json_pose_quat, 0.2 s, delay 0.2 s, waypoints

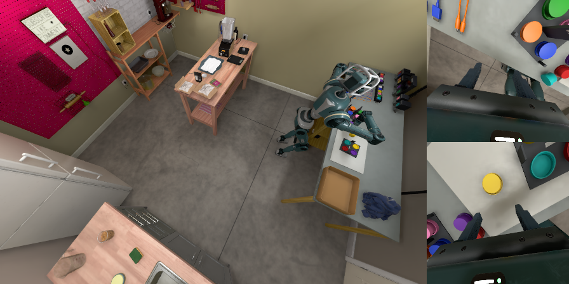R 377 -65 90, 14 -12 -98, -55 -83 2, 74. L 364 346 151, 0 -1 -100, 4 -100 1, 69. Base. Camera -783 -1209 1476, -15 39 -91, 96 28 -4
{"right": {"position": [0.377, -0.065, 0.090], "rotation": [0.039, 0.953, -0.287, 0.087], "gripper": 0.074}, "left": {"position": [0.364, 0.346, 0.151], "rotation": [0.004, 1.000, 0.022, -0.001], "gripper": 0.069}, "base": [0.000, 0.000, 0.000]}

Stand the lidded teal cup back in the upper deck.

{"right": {"position": [0.346, 0.021, 0.086], "rotation": [0.049, 0.940, -0.319, 0.111]}}
